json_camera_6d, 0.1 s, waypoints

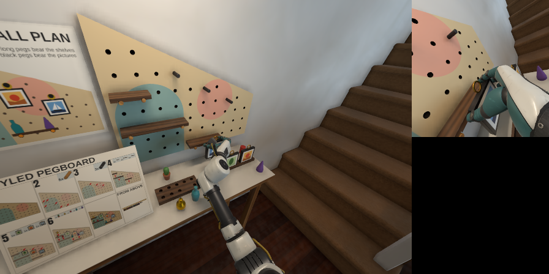R 40 23 755, -46 -24 86, 86 -37 36, 84, tips 14 -2 125, 21 86 127, 4 108 124, -12 106 122, -28 95 107. Base. Head -30 27. Camera 645, 6 -84 -55
{"arm": {"position": [0.040, 0.023, 0.755], "rotation": [-0.230, -0.900, -0.370, 0.859, -0.366, 0.358], "gripper": 0.084, "thumb": [0.014, -0.002, 0.125], "index": [0.021, 0.086, 0.127], "middle": [0.004, 0.108, 0.124], "ring": [-0.012, 0.106, 0.122], "little": [-0.028, 0.095, 0.107]}, "base": [0.000, 0.000, 0.000], "head": [-0.518, 0.472]}

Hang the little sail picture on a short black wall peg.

{"arm": {"position": [0.085, -0.054, 0.750], "rotation": [-0.252, -0.913, -0.322, 0.863, -0.362, 0.353], "gripper": 0.070, "thumb": [0.013, 0.022, 0.126], "index": [0.021, 0.087, 0.127], "middle": [0.006, 0.088, 0.126], "ring": [-0.012, 0.098, 0.124], "little": [-0.028, 0.095, 0.107]}, "base": [0.000, 0.001, 0.000], "head": [-0.502, 0.483]}
